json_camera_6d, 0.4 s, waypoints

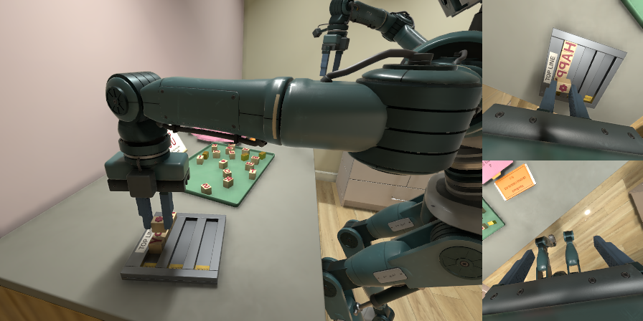R 333 -334 859, -3 90 43, 64 -31 70, 110. L -143 103 393, -3 90 43, 100 2 3, 23. Base. Camera 338, 3 -90 -43
{"right": {"position": [0.333, -0.334, 0.859], "rotation": [-0.767, -0.299, 0.568, 0.641, -0.315, 0.700], "gripper": 0.110}, "left": {"position": [-0.143, 0.103, 0.393], "rotation": [-0.021, -0.431, 0.902, 0.999, 0.020, 0.033], "gripper": 0.023}, "base": [0.000, 0.000, 0.000]}

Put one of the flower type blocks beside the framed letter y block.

{"right": {"position": [0.333, -0.334, 0.859], "rotation": [-0.767, -0.299, 0.568, 0.641, -0.315, 0.700], "gripper": 0.110}, "left": {"position": [-0.152, 0.136, 0.373], "rotation": [0.033, -0.423, 0.905, 0.999, 0.041, -0.017], "gripper": 0.012}, "base": [0.000, 0.000, 0.000]}
